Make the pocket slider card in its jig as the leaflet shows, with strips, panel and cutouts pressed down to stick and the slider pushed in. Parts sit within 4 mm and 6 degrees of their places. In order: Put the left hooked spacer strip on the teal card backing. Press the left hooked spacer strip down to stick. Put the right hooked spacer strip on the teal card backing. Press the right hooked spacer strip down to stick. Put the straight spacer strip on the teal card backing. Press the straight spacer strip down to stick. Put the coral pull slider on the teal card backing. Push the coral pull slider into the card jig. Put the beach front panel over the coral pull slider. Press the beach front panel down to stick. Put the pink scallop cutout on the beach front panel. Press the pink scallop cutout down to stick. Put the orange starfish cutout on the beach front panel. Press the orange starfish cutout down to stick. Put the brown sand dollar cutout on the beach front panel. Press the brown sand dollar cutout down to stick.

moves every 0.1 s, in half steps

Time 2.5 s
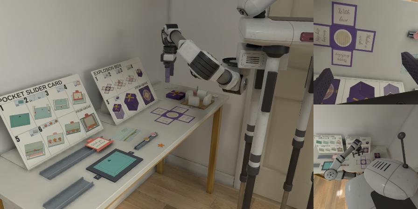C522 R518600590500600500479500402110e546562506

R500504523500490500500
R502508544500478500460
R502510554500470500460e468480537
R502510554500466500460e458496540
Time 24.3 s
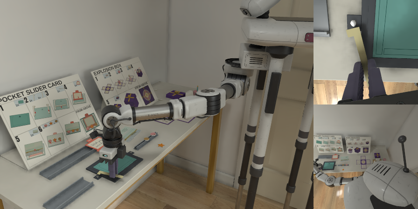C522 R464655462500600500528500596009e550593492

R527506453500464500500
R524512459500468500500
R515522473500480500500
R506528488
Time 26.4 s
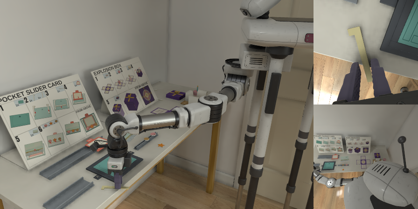C522 R469658454500600500506500600018e551602491

R502500499500500510500e516562495
R502490499500500526500
R505484496501500534500
R506484498501500537500
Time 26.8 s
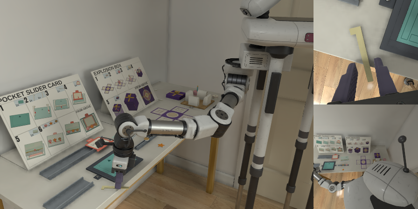C522 R469657453485599501506500600028e561613488

R508488501502500539500
R513490500502500539500
R514494499502500539500
R516498500502500539500
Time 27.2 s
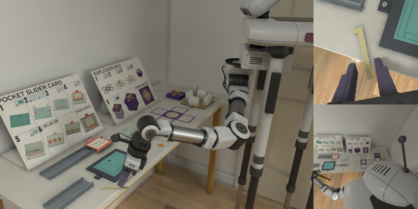C522 R471655453457590502506501600028e578625485

R516500500504500538500
R517498499504500538500
R517500499502500539500
R517500499502500539500
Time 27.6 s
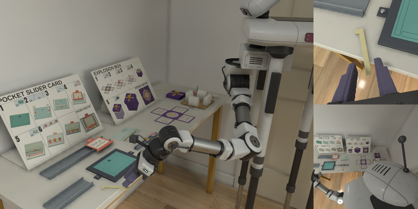C522 R475655453434575504505500600028e592639488

R516500498502500539500
R516502498501500537500
R516502498501500537500
R516504498502502539500
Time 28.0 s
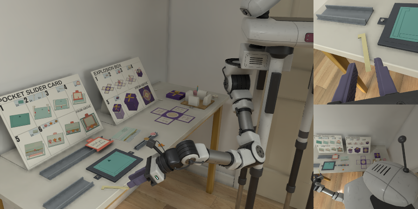C522 R478655453415553504505500600028e600653497

R514508499502502539500
R512512499502500539500
R507514499501500537500
R504516499501500537500
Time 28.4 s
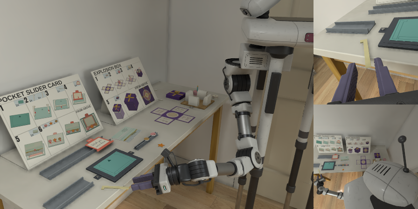C522 R481657453404527506506500600028e602665508

R502516499502500539500
R500516500502500539500
R502512499502498529500
R500506500500498513500
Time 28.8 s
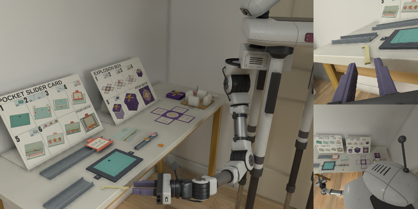C522 R481660453400501506506500600028e598673517

hold
hold
hold
hold
R491502502500502500494
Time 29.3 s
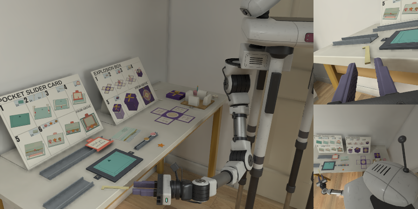C522 R481660453400500505505500600028e598673518

R482506506
R477506506
R478504504
R480502500
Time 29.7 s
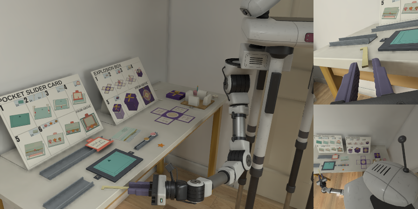C522 R476661454400500506506500600022e596672517

R483500501
R490500500
hold
R500500500
R500500500500500500485
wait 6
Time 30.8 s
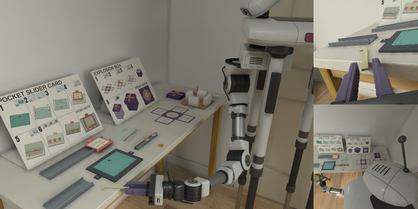C522 R474661454400500506506500600022e594672516

hold
hold
hold
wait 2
R500490500
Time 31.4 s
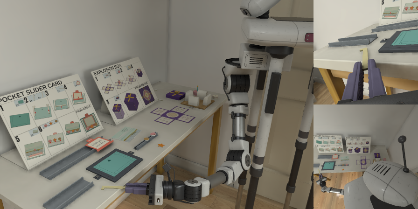C522 R474661454400500506506500600009e594672516

R500480500
R500474500
R501474502504500499500
R500482500523500500500
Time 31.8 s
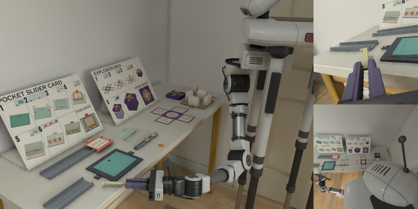C522 R474656454400501506506497600009e595671515

R500494500544500498500
R500500500569500497500
R500500500586500496500
R500498500599500496500
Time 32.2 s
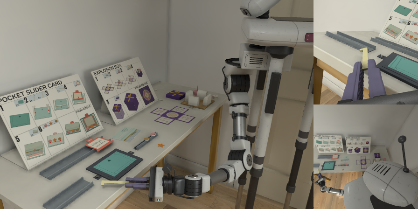C522 R474656454400500506505446584009e596670514

R500500500604500497500
R500500500606500496500
R500500500608502495500
R500500500608502495500
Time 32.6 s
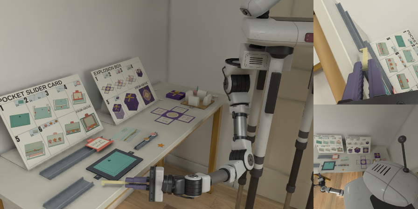C522 R474655454400500506501402520009e597670513

R500502500608500495500
R500500500608500495500
R500498500608500495500e513490490
R500500500608502495500
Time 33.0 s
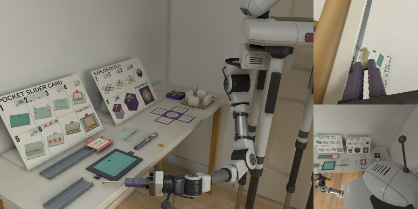C522 R474655454400500506497417444009e598668512

R502500499606500496500
R500502500603500496500
R498500501596500496500
R500500500583500496500
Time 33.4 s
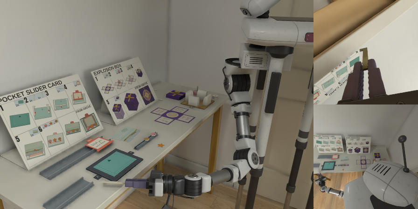C522 R474656454400500505495476403009e600667510

R501502502566502497500
R500512500539502498500
R500524500
R500524500
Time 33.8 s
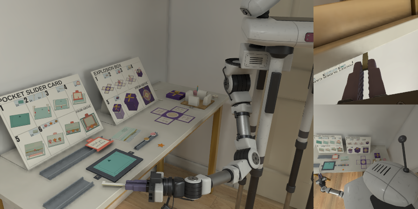C522 R474659454400501506494500400009e601666510

R500518500
R500512500
R500508500501500502511
hold
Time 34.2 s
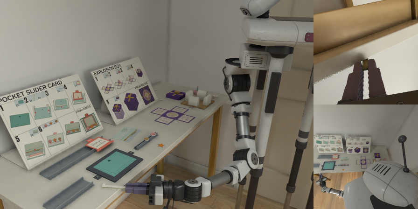C522 R474661454400500506494500400009e600667511

hold
hold
hold
hold
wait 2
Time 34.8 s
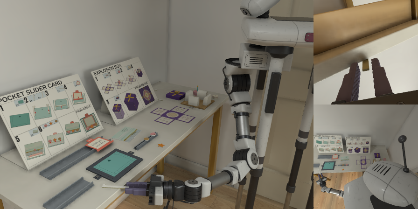C522 R474661454400500506494500400020e600668511

Re490510510
Re482516516
R507500499
R517500499
